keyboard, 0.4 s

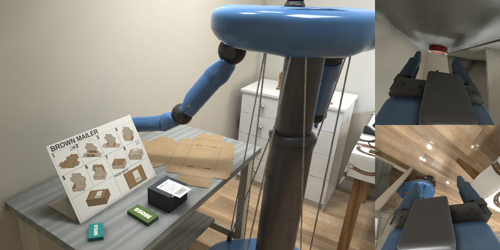R 748 743 1871, 0 100 0, 99 0 12, 94. L -404 746 1356, -46 55 -70, 83 0 -55, 80. Base. Camera 1590, 1 38 93, 100 -3 0

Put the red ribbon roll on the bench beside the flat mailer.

L> a14 f17 s17
